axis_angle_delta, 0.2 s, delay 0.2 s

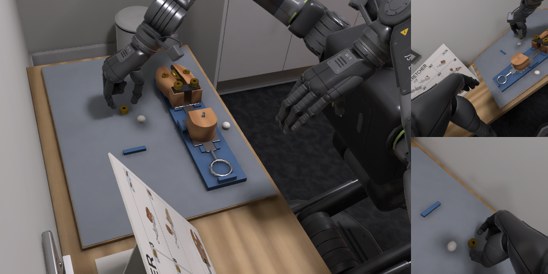R 606 -181 47, 0 1 -100, 99 15 0, 20, tips 15 22 125, 15 71 125, 6 44 74, -10 40 66, -21 39 60. L 310 106 208, 0 0 -100, -100 0 0, 96, tips 15 12 123, 21 -106 124, 4 -106 125, -13 -107 122, -28 -104 102. Camera 715 605 718, -27 -66 -70, -95 30 9

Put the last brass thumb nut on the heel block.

right position: 0.0 0.0 -1.8; rotation: 0.04 0.03 1.00 3.3; gripper: 2.0; thumb: 0.0 0.0 0.0; index: 0.0 0.0 0.0; middle: 0.0 0.0 0.0; ring: 0.0 0.0 0.0; little: 0.1 0.0 -0.1
left position: 0.0 -0.1 0.0
